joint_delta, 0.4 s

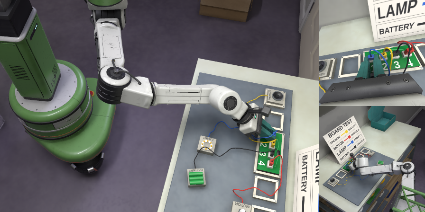R joints 81 100 -105 101 59 -32 -129, 934 -361 55, 77 -10 -64, -12 -99 0, 15. Torso joints 212. Camera 652 -948 1075, -8 54 -84, 99 13 -2

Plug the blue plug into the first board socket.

R498508499500516499495485
